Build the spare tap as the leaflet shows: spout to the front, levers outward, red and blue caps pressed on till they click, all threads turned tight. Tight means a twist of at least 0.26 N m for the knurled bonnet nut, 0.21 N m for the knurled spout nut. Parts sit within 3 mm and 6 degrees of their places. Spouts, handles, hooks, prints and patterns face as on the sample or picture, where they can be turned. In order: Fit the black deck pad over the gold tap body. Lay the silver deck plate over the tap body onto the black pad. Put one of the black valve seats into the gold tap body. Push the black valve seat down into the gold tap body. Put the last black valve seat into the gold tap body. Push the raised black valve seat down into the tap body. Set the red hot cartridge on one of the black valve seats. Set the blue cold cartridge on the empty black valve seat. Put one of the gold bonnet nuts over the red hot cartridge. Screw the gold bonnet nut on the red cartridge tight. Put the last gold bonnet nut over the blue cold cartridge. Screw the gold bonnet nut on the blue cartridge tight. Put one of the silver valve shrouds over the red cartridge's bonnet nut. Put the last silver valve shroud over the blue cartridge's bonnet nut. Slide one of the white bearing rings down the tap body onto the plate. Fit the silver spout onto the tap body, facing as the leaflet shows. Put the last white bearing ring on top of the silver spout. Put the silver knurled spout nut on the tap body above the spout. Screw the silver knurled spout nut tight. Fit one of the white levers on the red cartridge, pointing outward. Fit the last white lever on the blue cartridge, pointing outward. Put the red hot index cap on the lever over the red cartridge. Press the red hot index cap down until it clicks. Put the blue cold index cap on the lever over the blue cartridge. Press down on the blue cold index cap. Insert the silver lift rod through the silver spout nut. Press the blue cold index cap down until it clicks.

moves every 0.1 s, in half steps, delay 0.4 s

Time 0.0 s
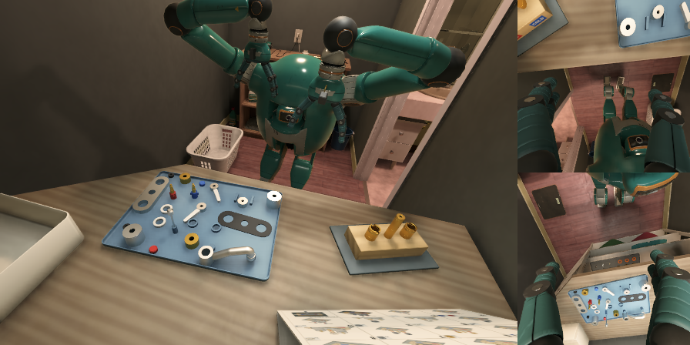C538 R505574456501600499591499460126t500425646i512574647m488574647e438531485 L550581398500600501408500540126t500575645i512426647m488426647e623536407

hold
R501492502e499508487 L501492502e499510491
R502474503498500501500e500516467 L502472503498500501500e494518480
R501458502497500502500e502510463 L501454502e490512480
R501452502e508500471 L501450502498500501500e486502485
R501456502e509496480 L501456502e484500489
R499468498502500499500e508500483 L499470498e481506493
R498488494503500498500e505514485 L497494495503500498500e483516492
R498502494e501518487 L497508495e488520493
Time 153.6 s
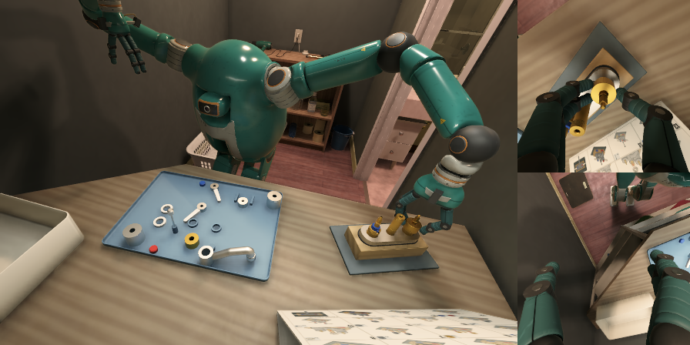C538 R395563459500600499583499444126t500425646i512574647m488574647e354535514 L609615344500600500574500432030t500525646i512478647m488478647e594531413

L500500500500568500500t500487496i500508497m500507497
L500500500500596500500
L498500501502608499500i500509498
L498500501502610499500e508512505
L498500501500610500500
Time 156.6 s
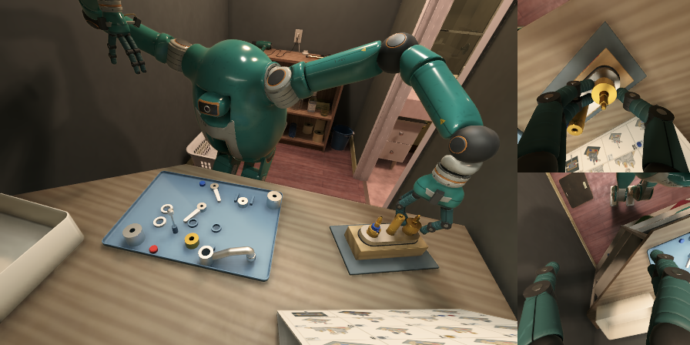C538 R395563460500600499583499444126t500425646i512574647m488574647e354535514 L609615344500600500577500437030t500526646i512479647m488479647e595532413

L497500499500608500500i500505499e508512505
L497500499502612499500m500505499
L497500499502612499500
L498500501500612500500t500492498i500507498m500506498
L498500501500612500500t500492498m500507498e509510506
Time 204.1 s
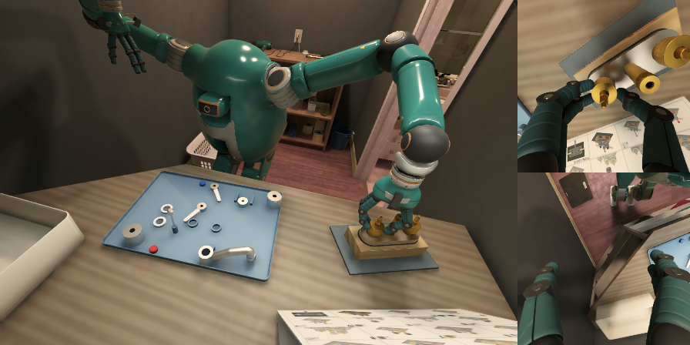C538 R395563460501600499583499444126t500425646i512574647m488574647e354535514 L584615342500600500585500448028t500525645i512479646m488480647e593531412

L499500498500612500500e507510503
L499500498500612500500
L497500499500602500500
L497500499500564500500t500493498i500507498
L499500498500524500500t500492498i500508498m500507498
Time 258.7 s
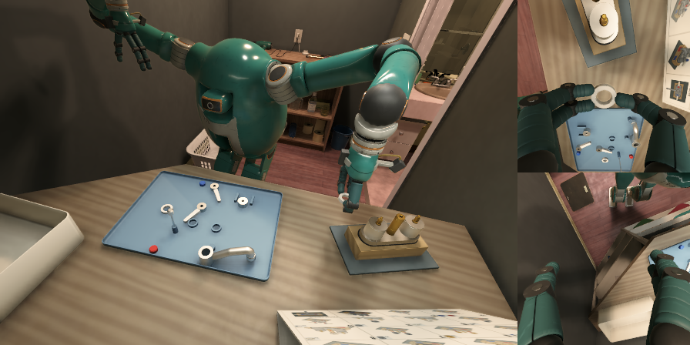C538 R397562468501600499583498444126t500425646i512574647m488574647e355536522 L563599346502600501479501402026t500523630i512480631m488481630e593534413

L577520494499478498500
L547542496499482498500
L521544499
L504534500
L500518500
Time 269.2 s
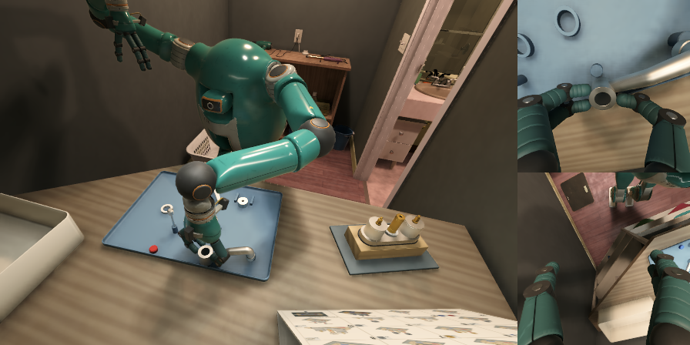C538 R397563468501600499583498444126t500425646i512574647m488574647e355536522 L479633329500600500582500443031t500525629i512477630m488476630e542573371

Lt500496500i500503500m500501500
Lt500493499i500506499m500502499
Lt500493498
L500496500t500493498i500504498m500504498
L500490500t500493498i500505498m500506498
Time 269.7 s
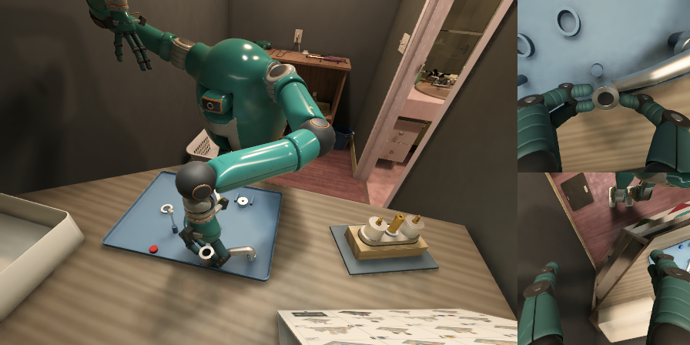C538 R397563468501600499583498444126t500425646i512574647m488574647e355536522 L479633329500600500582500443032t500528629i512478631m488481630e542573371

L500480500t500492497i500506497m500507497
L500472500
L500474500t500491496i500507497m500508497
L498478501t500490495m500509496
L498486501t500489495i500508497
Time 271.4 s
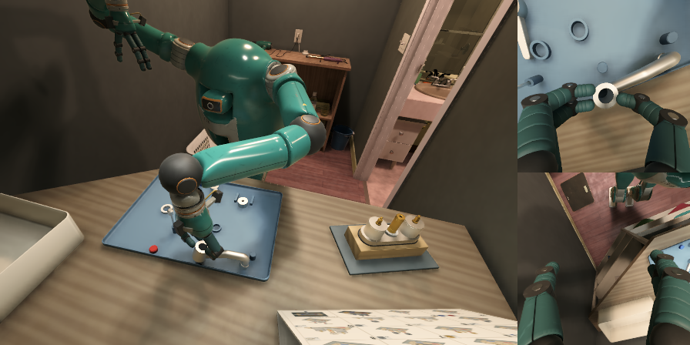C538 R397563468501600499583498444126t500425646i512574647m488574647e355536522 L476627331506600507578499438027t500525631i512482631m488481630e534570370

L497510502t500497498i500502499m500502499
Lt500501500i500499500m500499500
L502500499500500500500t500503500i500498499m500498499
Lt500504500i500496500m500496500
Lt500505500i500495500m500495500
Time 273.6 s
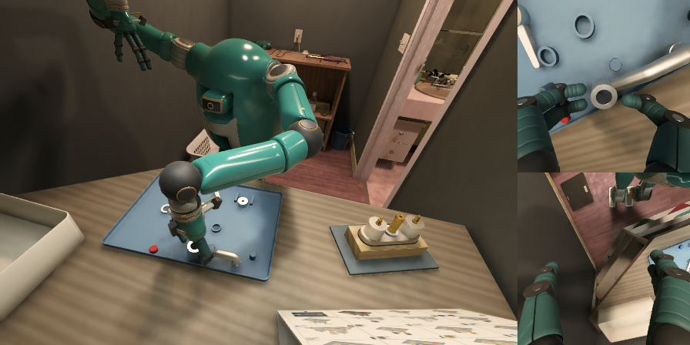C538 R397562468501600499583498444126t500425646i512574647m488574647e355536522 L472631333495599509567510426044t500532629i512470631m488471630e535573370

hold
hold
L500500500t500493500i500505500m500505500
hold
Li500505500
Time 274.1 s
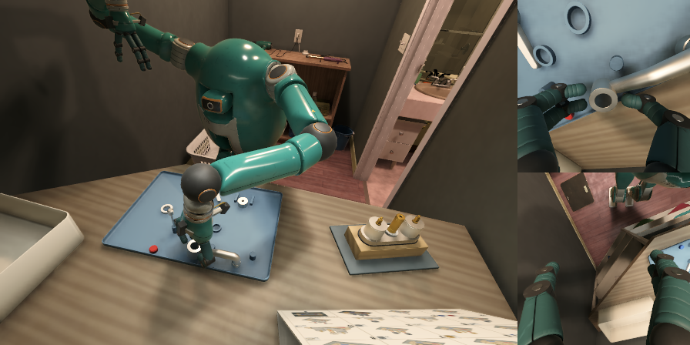C538 R397563468501600499583498444126t500425646i512574647m488574647e355536522 L471633333483598505563515424044t500532629i512470631m488471630e544575371

Li500505500m500505500
Lt500498500i500505500m500505500
Lt500503500i500505500
Li500501500m500505500
Lt500497499i500502499m500502499
Lt500488495i500508496m500507496
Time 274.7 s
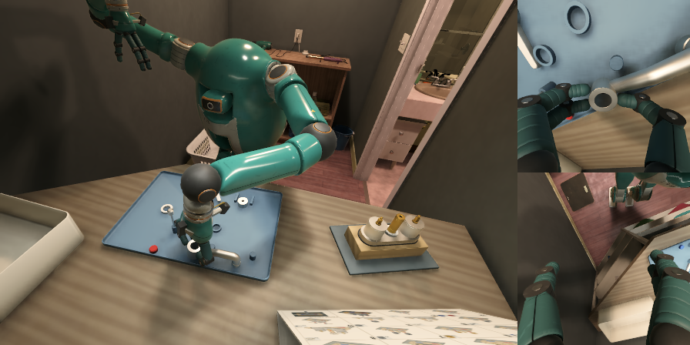C538 R397563468501600499583498444126t500425646i512574647m488574647e355536522 L471633333483598505563515424032t500525629i512476631m488476630e544575371

Lt500485493i500511495m500509495
L500498500t500487494m500510495
L500494500t500486494i500512495m500512495
L500484500497500495500i500513495
L498474501496500486500i500513494m500513494
L497470502494498480500t500485492i500514493m500514494
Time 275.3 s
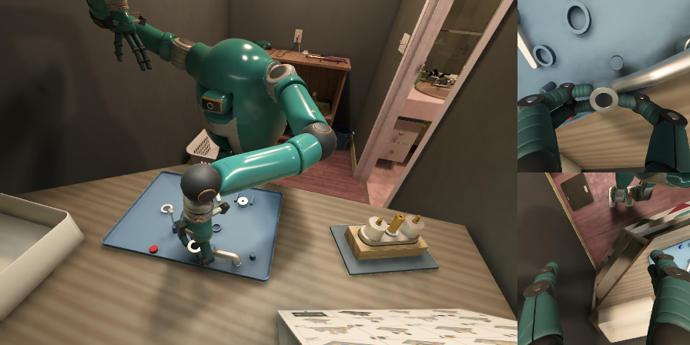C538 R397563468501600499583498444126t500425646i512574647m488574647e355536522 L471633333483598505563515424027t500524629i512479630m488480630e544575371

L496468500492498477500t500483491i500515492m500515493
L498472501494500480500t500481490i500517491m500516492
L500486500
hold
hold
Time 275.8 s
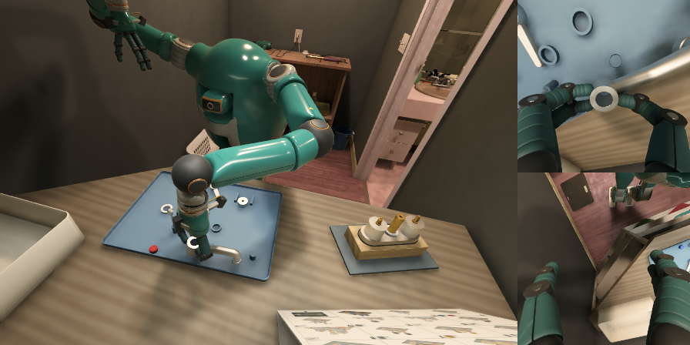C538 R397562468501600499583498444126t500425646i512574647m488574647e355536522 L471629333491600503565508424027t500524629i512480631m488480630e541573370

hold
hold
hold
hold
L501500502
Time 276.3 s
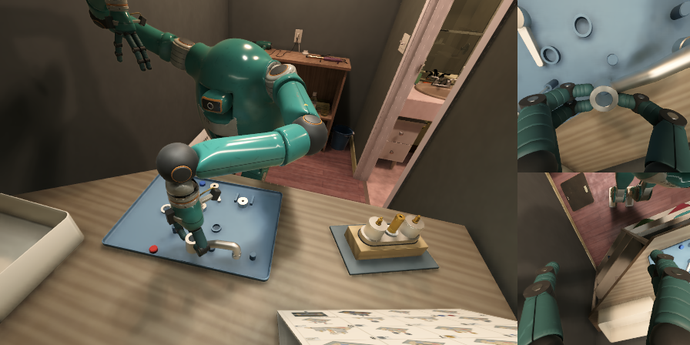C538 R397563468501600499583498444126t500425646i512574647m488574647e355536522 L471626333500600500565500424027t500524629i512479631m488480630e537570370

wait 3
L498476501
L498454501
L500432500
L503422501499498498500
L518420503500486500500e512458504
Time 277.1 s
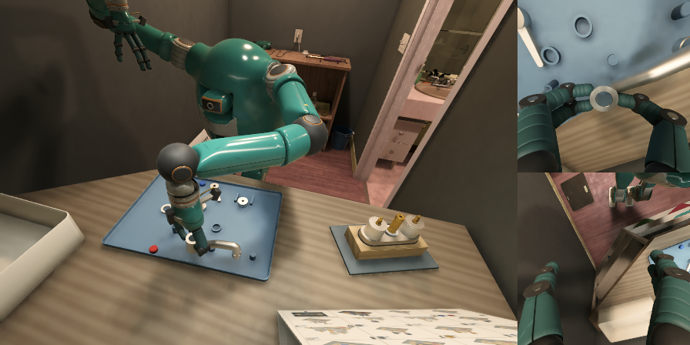C538 R397563468501600499583498444126t500425646i512574647m488574647e355536522 L471626333500600500565500424027t500524629i512479631m488480630e537570370

L538432504503474501500e533462507
L563456505503468501500
L581482508502464499500i500517490
L588488508501464502500
L588492508501464502500
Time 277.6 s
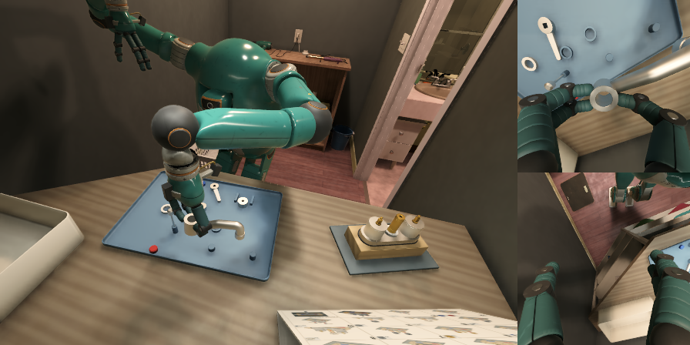C538 R397562468501600499583498444126t500425646i512574647m488574647e355536522 L474607333499600500570500429027t500524629i512479631m488480630e537562370

L588492508503464501500
L586492509503464501500
L587492506503464501500
L587492506503464501500
L588492508503464501500
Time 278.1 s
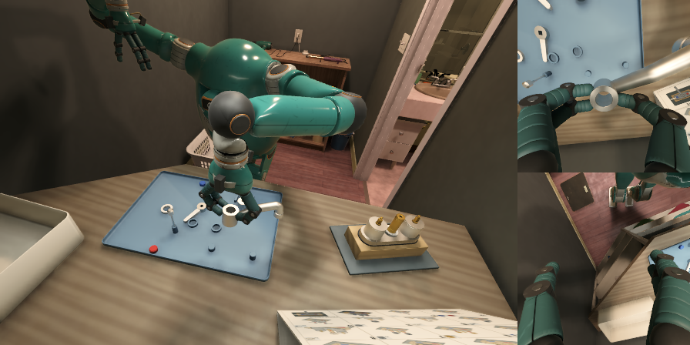C538 R397562468501600499583498444126t500425646i512574647m488574647e355536522 L496602335498600501590503456027t500524629i512479631m488480630e557557375

L586490509504464500500
L586490509504464500500
L585492507502464499500
L588492508503464498500
L588492508504464500500
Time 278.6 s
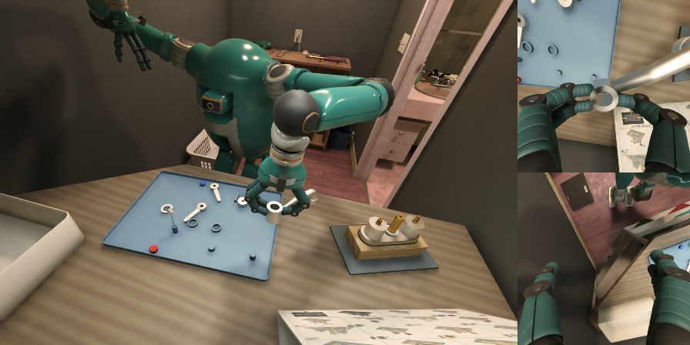C538 R397563468501600499583498444126t500425646i512574647m488574647e355536522 L520600337496600502599505489027t500524629i512479631m488480630e575552386

L588492508504464500500
L588492508504466500500i500518489m500516493
L586490509503466501500
L586490509503464501500
L588492508504462500500
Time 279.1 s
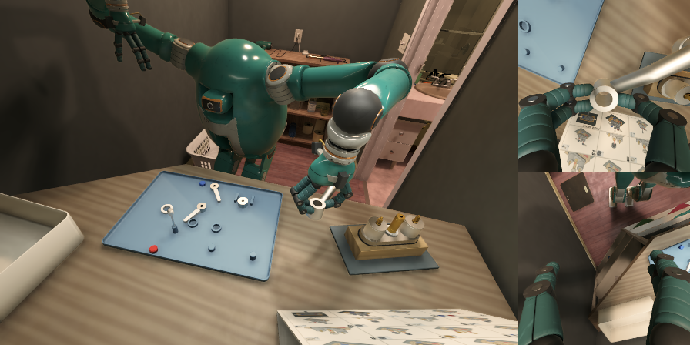C538 R397563468501600499583498444126t500425646i512574647m488574647e355536522 L544599339494600503597505524027t500524629i512479631m488480630e587543399

L588492508506464498500
L588492508506464498500
L586492509504464500500
L586492509503464498500e508496516
L584494508503466498500
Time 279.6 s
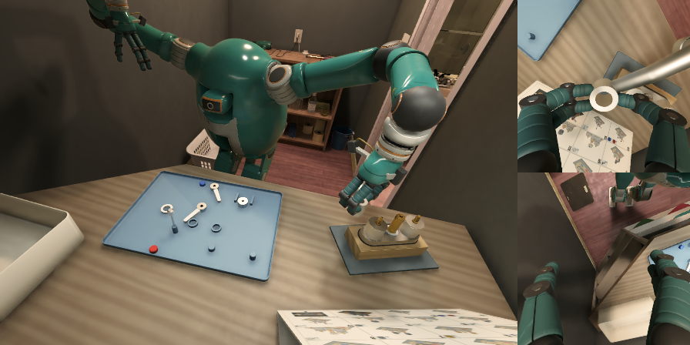C538 R397563468501600499583498444126t500425646i512574647m488574647e355536522 L568597341492600504583504555027t500524629i512479631m488480630e592536410

L571508507504468500500
L555522505504472500500
L532528501503480498500
L510526501502488499500
L501514502
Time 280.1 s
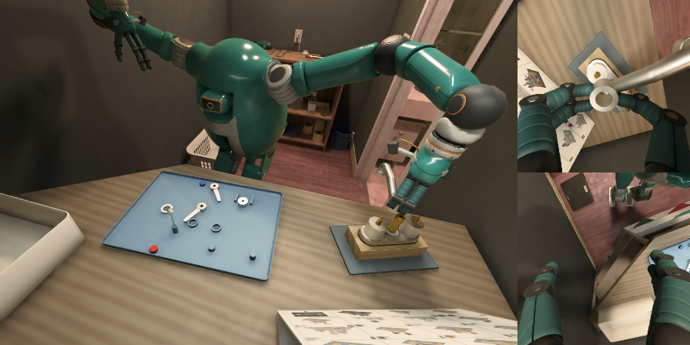C538 R397562468501600499583498444126t500425646i512574647m488574647e355535522 L591595343491599505560501580027t500524629i512479631m488480630e593533415

hold
hold
hold
hold
hold
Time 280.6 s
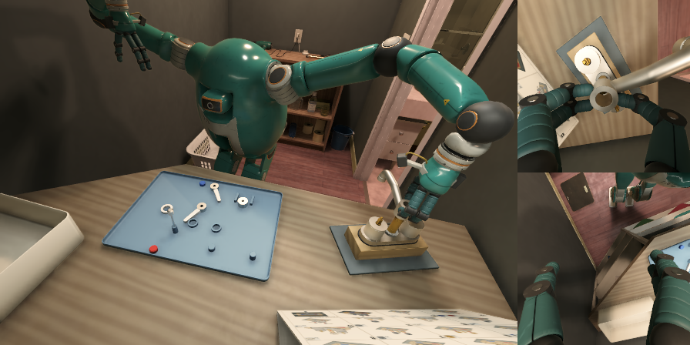C538 R397563468501600499583498444126t500425646i512574647m488574647e355536522 L597601343491599505549500587027t500524629i512479631m488480630e593534414

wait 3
L499498498503500501500
hold
hold
L499498503500500500500
hold
L500498500
L499502498498500501500
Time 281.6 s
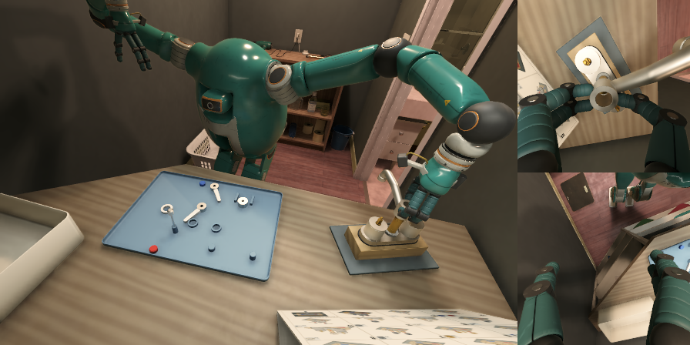C538 R397563468501600499583498444126t500425646i512574647m488574647e355536522 L597601343490599506549499587027t500524629i512479631m488480630e593534413

L499506498497500499500
L500506500i500518488
L502504499
L500504500500500500500
L500506500
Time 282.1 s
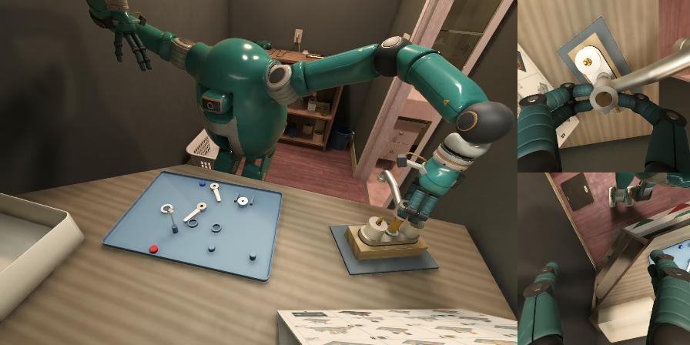C538 R397563468501600499583498444126t500425646i512574647m488574647e355536522 L596602343490599505549501587027t500524629i512479631m488480630e593534414

hold
hold
hold
hold
hold
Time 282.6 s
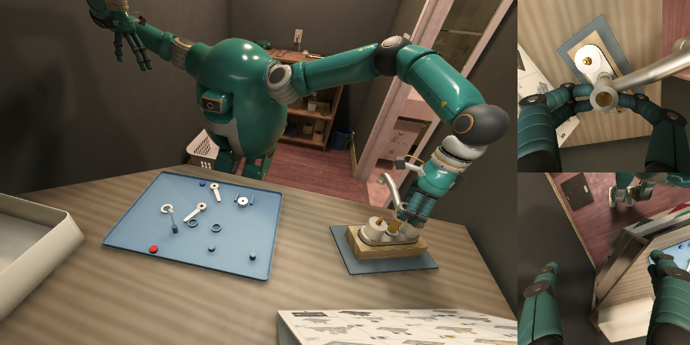C538 R397563468501600499583498444126t500425646i512574647m488574647e355536522 L597603343491600504549501587027t500524629i512479631m488480630e593534414

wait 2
L499510503
L499518503
L500522500
L500526500
L500524500
L498518501
L499514503
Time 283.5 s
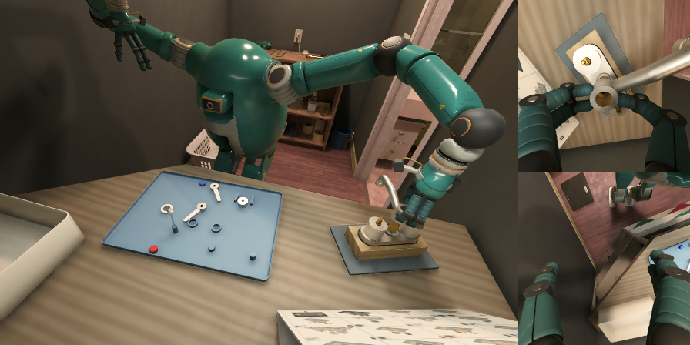C538 R397563468501600499583498444126t500425646i512574647m488574647e355536522 L597605343491600504549501587027t500524629i512479631m488480630e594534414

L499512503
L498512501
L500514500
hold
hold
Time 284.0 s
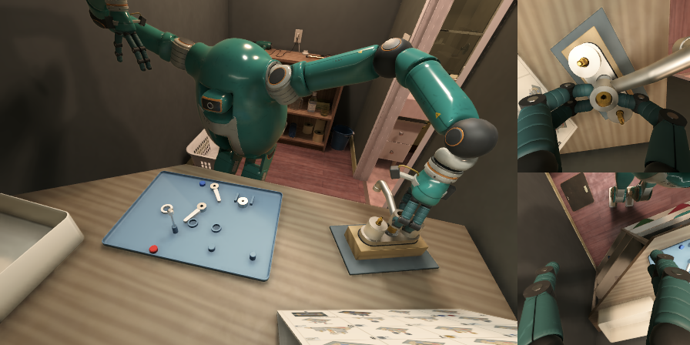C538 R397563468501600499583498444126t500425646i512574647m488574647e355536522 L597610343491600504549501587027t500524629i512479631m488480630e593535413

Lt500482491i500519487m500515494
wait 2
L499506503
L499510503
L498512501
L498514501
L500514500
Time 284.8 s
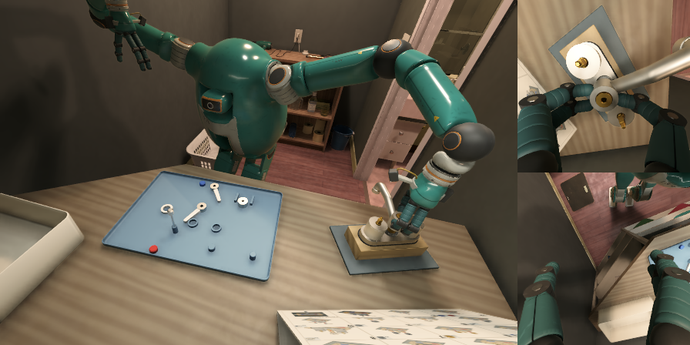C538 R397563468501600499583498444126t500425646i512574647m488574647e355536522 L597612343491600504549501587027t500524629i512480631m488480630e593535413

L500512500
L498512501
L499512503
L498512501
L498512501
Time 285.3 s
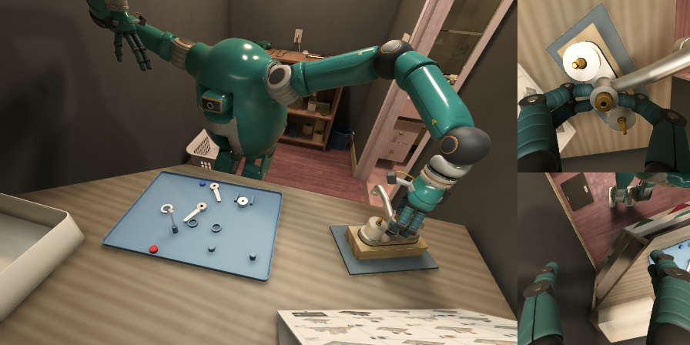C538 R397563468501600499583498444126t500425646i512574647m488574647e355536522 L597614343491600504549501587027t500524629i512480631m488480630e593536412

L498510501
hold
hold
hold
hold
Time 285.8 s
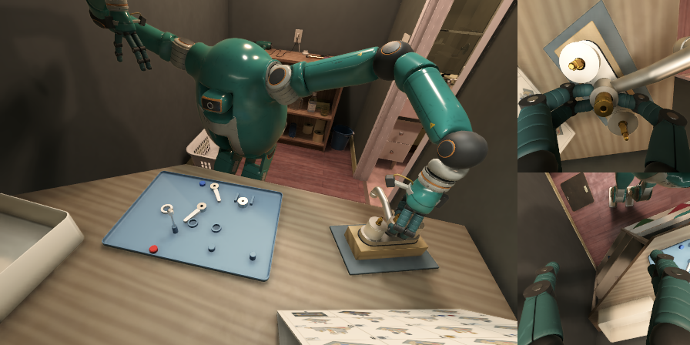C538 R397562468501600499583498444126t500425646i512574647m488574647e355535522 L597616343491600504549501587027t500524629i512479631m488480630e593536412

L498506501
L498502501t500486494i500515491m500511496
Lt500495498i500506497m500504499
Lt500501500i500499500m500499500
Lt500502500i500498500m500498500
L498502501500500500500t500504500i500496500m500497500
Lt500505501i500496500m500496500
L500500500i500496500m500496500
Lt500503500i500498500
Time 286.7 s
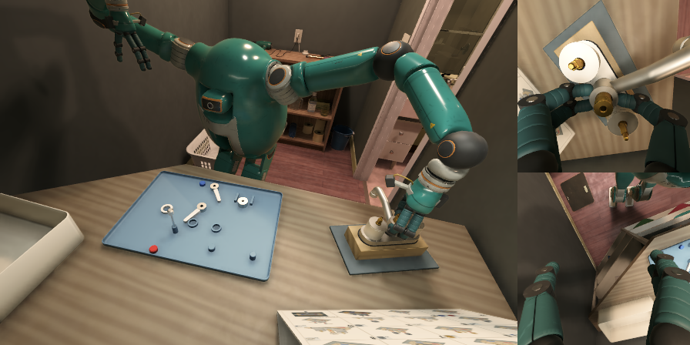C538 R397562468501600499583498444126t500425646i512574647m488574647e355536522 L597616343491600504549501587029t500525629i512478631m488479630e593536412

Lt500500499i500498500m500498500
hold
Lt500498500m500499500
hold
hold
L500478500
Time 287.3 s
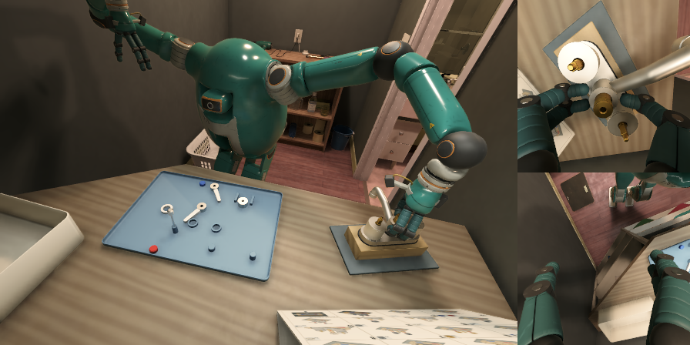C538 R397562468501600499583498444126t500425646i512574647m488574647e355536522 L597616343491600504549501587039t500529629i512473631m488474630e593536412

L500452500t500503500i500498499m500497500
L500428500
L494420502500504500500t500502500i500498500e505492516
L470432505500518500500
L442454509500532500500
L420480513501538502500
L412498514499538503500
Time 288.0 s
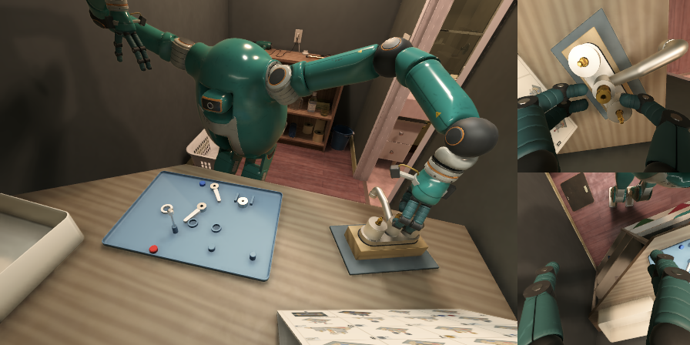C538 R397562468501600499583498444126t500425646i512574647m488574647e355536522 L597607343491600504549501587041t500530629i512472630m488472631e593534414

L407508514499538503500
L407508514498538501500
L407508514498538501500
L407508514499538503500
L409508513499538503500
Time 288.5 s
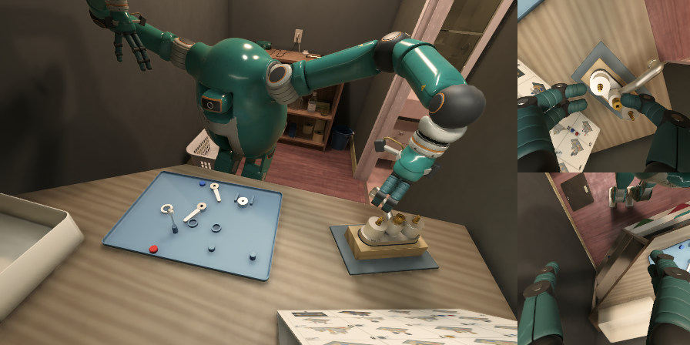C538 R397563468501600499583498444126t500425646i512574647m488574647e355535522 L580596346491599506571502570043t500530629i512471631m488471631e594532417

L407508514499540503500
L407508514498540501500
L407508514498538501500
L407508514500538500500
L407508514498538501500
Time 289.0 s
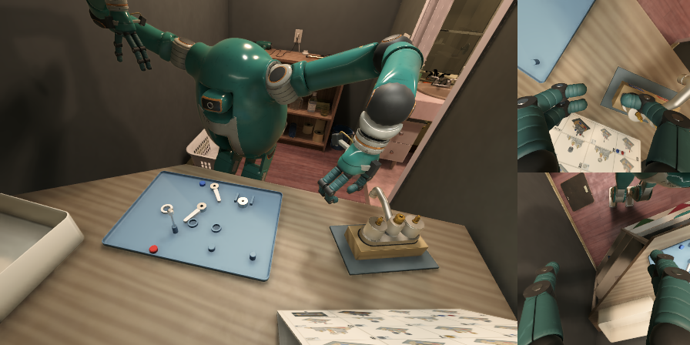C538 R397563468501600499583498444126t500425646i512574647m488574647e355535522 L555599350493599507591504541043t500530629i512471631m488471631e593533413

L407508514499538503500
L408506516498538501500
L407508514498538501500e454534444
L407508514498538501500
L407506514498538501500
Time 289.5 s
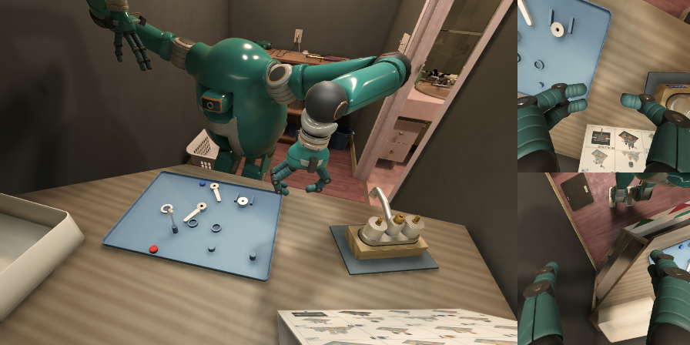C538 R397563468501600499583498444126t500425646i512574647m488574647e355535522 L530601354495600508600504504043t500530629i512471631m488471631e588542401

L408508516498538501500
L407508514497538502500
L407508514497538502500
L408506516497538499500
L408506516497538499500
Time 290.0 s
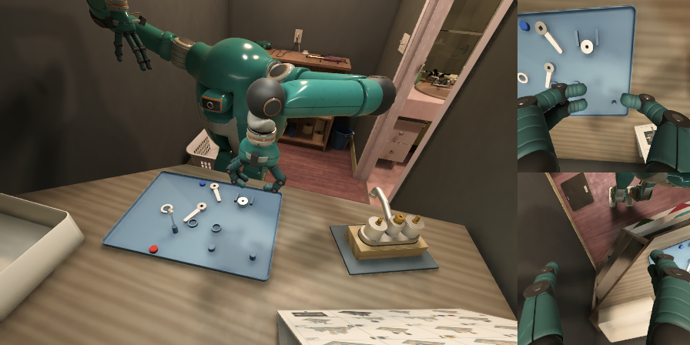C538 R397563468501600499583498444126t500425646i512574647m488574647e355535522 L505602358497600508595505468043t500530629i512471631m488471631e574552385

L408508516497538502500
L407508514497538502500
L407508514496538500500
L408508516497538499500
L408508516497538499500
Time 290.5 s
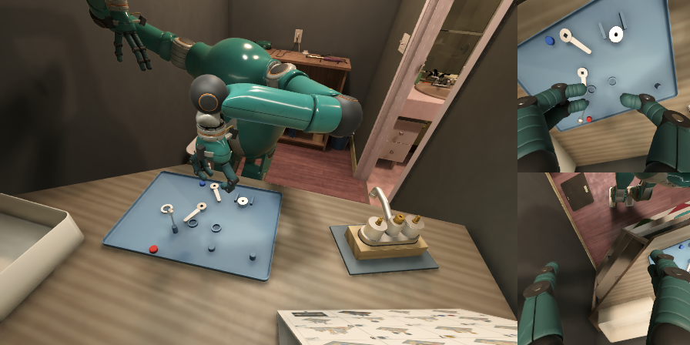C538 R397563468501600499583498444126t500425646i512574647m488574647e355535522 L479604363500600506577504436043t500530629i512471631m488471631e552560373

L413512516496538500500
L428534513497536502500
L449560509497532502500
L474576505497520502500
L493578500
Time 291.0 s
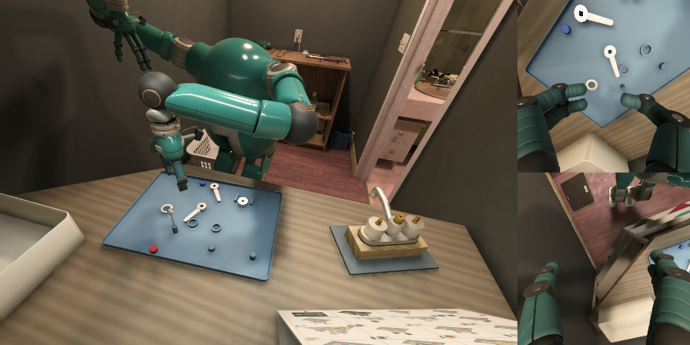C538 R397563468501600499583498444126t500425646i512574647m488574647e355535522 L454606367501600503549502413043t500530629i512471631m488471631e527563370

L502564499
L502544499
L500522500
L500508500
hold
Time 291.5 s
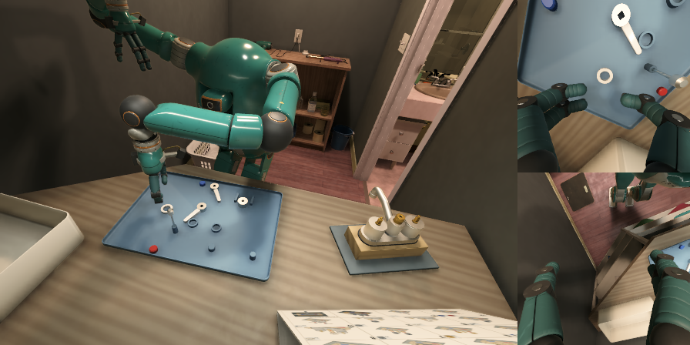C538 R397563468501600499583498444126t500425646i512574647m488574647e355535522 L442622369500600500528500404043t500530629i512471631m488471631e517571371

hold
hold
L503514501
L504530502
L506542501
L503542501
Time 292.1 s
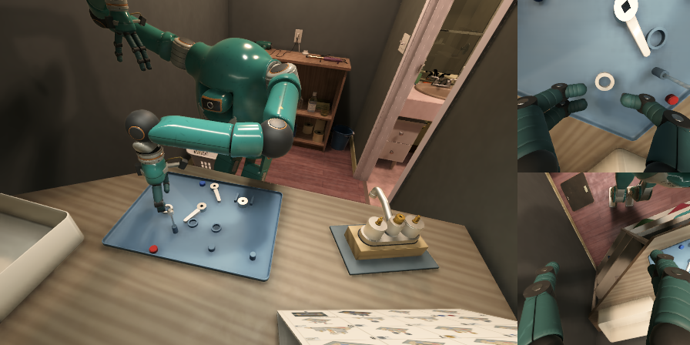C538 R397562468501600499583498444126t500425646i512574647m488574647e355535522 L443628369500600500528500404043t500530629i512471631m488471631e517574371

L502534499e503510501
L500524500
L500512500
hold
Lt500494500i500504500m500504500
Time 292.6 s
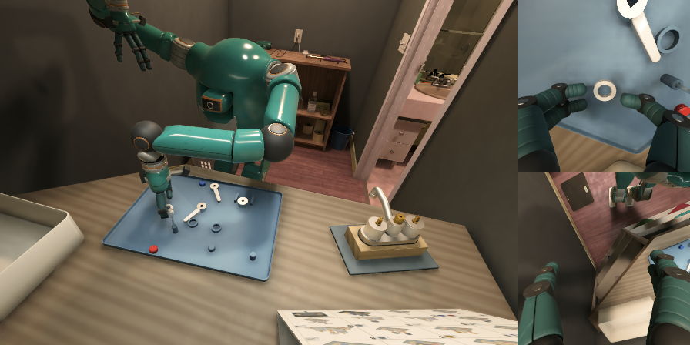C538 R397563468501600499583498444126t500425646i512574647m488574647e355535522 L443636369500600500528500404043t500530629i512471631m488471631e518578371

Li500505500m500505500
hold
Lt500497500i500505500m500505500
Li500505500m500505500
Li500505500m500505500
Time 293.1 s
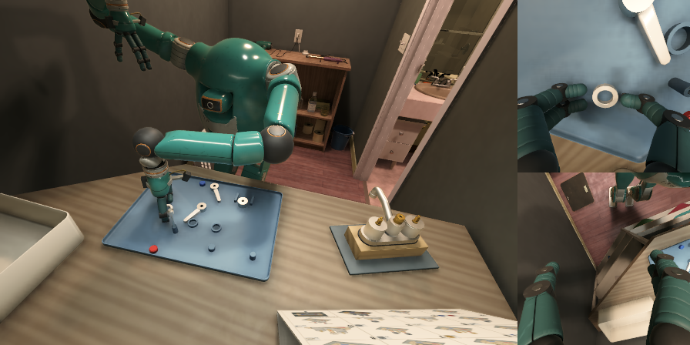C538 R397562468501600499583498444126t500425646i512574647m488574647e355535522 L443639369500600500528501404041t500529629i512471630m488471630e518579371

Lt500498500i500505500m500505500
Lt500502500i500500501m500502500
Lt500500499i500501500
Lt500497498i500502499m500501499
Lm500502499
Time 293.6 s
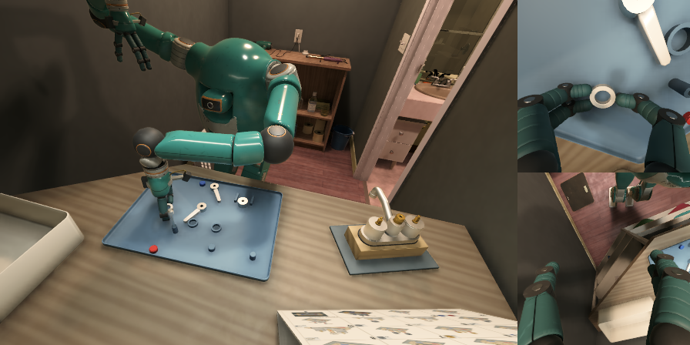C538 R397563468501600499583498444126t500425646i512574647m488574647e355535522 L443639369500600500528500404029t500524629i512478630m488478630e519579371

L500500500t500495499i500504499m500504499
L500496500
L500494500
L500490500t500496499i500504499
L500486500
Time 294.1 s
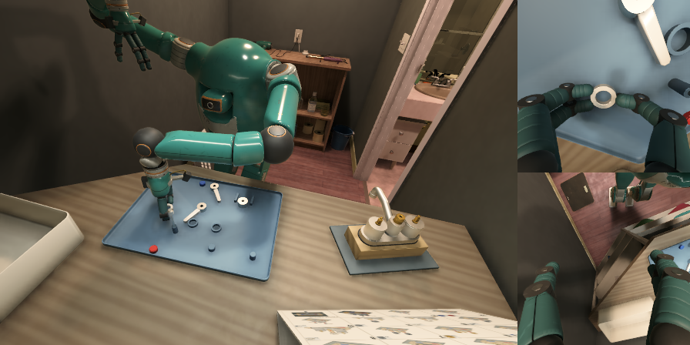C538 R397563468501600499583498444126t500425646i512574647m488574647e355535522 L443639369500600500528500404027t500524628i512479630m488480630e519579371

L500482500
L500478500
L498476501
L498484501
hold
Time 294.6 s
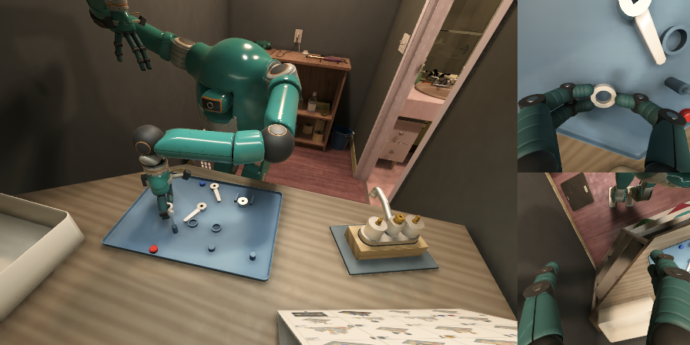C538 R397562468501600499583498444126t500425646i512574647m488574647e355535522 L444637369500600500528500404026t500523629i512480630m488480631e519578371

hold
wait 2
L508480497
L521460496500496500500
L548458490498494501500
L577468486500492500500
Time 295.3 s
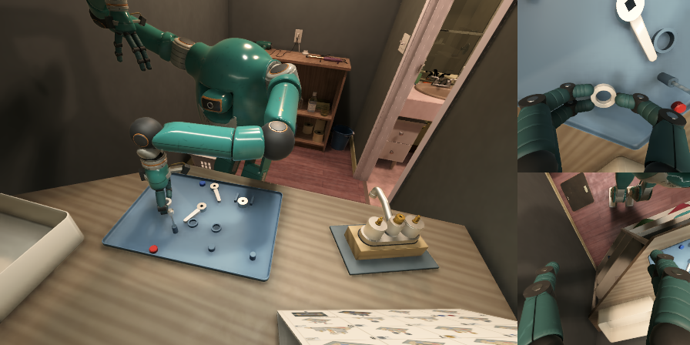C538 R397563468501600499583498444126t500425646i512574647m488574647e355535522 L443633369500600500528500404026t500523629i512480631m488480631e519576371

L596472483500490500500
L603476484500490500500
L608476483500490500500
L607476481502490499500
L607476481501490497500
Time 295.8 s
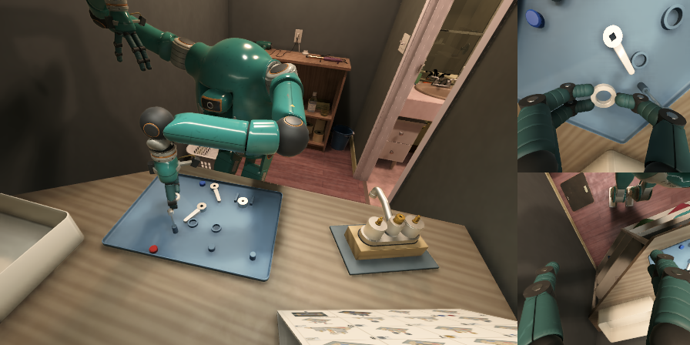C538 R397563468501600499583498444126t500425646i512574647m488574647e355535522 L453625367500600500532500405026t500523629i512480631m488480631e529571370

L608476483499490498500
L608476483500490500500
L609476480500490500500
L607476481500490500500
L607476481499490498500
